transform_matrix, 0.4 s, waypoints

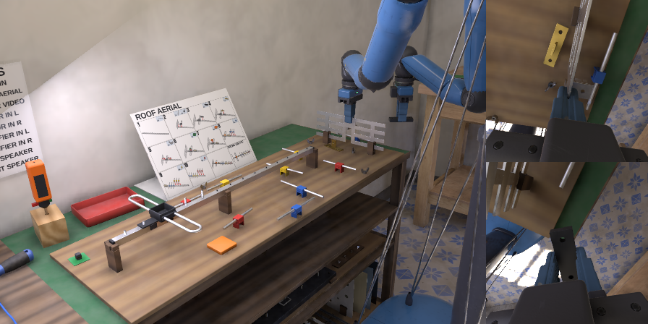R 316 -302 140, 0 -1 -100, 60 -80 1, 27. L 470 -191 130, 0 0 -100, 0 -100 0, 3. Base. Camera -419 1279 666, 65 -65 -38, -72 -69 -4
right matrix: 0.796 0.605 -0.003 0.316 0.605 -0.796 -0.010 -0.302 -0.008 0.007 -1.000 0.140; gripper: 0.027
left matrix: 1.000 -0.003 0.000 0.470 -0.003 -1.000 0.000 -0.191 0.000 0.000 -1.000 0.130; gripper: 0.003
base: 0.000 0.000 0.000

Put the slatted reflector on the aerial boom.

right matrix: 0.300 0.954 0.016 0.315 0.954 -0.300 -0.011 -0.268 -0.006 0.018 -1.000 0.146; gripper: 0.000
left matrix: 1.000 -0.006 0.025 0.469 -0.006 -1.000 -0.014 -0.176 0.025 0.014 -1.000 0.200; gripper: 0.000
